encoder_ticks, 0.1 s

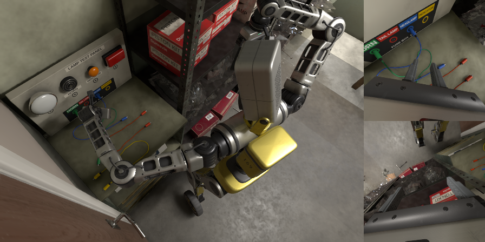R joints 156 37 -108 100 144 -103 62, 301 -145 419, 2 2 -100, 0 100 2, 110. L joints 73 77 -72 79 -75 61 -39, 521 462 118, 48 -29 -83, -57 -82 -3, 32. Torso joints 419. Base. Camera -114 488 1094, 36 -30 -89, -54 -84 7
3820,2469,819,3188,3687,874,2753,110,2876,2924,1224,2942,1195,2745,1603,32,419,0,0,2048

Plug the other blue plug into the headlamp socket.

3820,2469,819,3188,3687,874,2753,110,2839,2897,1249,2883,1321,2821,1334,32,419,0,0,2048
